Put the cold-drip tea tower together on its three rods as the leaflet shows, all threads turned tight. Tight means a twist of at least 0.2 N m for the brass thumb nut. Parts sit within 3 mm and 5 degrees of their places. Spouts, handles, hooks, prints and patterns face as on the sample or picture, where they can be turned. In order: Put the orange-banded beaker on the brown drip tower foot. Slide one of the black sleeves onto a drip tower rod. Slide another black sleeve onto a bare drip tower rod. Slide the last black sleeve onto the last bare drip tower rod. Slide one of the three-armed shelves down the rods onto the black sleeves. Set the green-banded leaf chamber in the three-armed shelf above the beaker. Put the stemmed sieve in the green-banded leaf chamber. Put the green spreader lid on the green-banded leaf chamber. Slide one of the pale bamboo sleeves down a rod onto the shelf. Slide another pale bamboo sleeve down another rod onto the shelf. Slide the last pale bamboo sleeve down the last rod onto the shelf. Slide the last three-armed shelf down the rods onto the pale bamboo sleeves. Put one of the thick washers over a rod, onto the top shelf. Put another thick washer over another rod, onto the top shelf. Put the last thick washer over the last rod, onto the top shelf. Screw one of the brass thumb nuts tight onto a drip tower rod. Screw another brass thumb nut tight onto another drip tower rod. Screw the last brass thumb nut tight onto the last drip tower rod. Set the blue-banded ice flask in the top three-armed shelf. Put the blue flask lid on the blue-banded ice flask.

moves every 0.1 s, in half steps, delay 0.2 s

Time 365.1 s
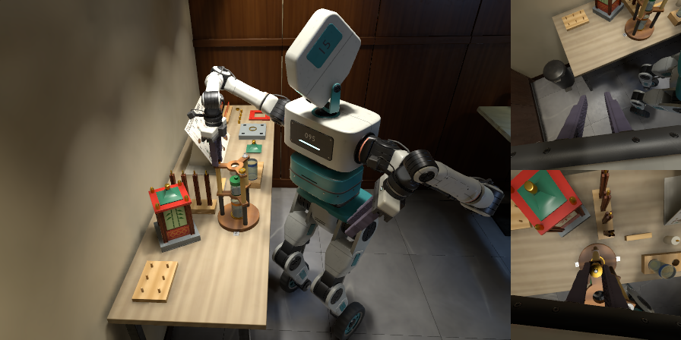C534 R455695544499600501540499592025e455634618 L560677429453587516532500595036e650661440

hold
R500500500502502500511
hold
R500500500500502500500
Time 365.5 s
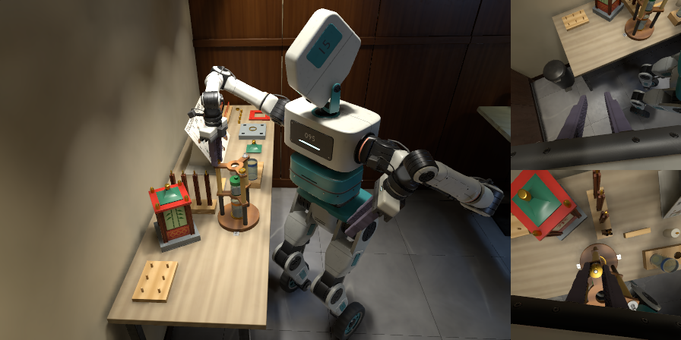C534 R455695544499600501542500591025e455634618 L560677429453587516532500595036e650661440

hold
hold
hold
R500500500500492500500
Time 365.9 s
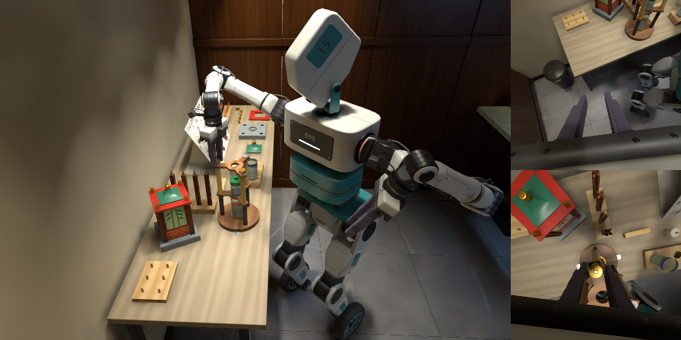C534 R455695544499600501543499590036e455634618 L560677429453587516532500595036e650661440

R500500500500476500500
R500500500500464500500
R500500500500460500500
R500500500500460500500
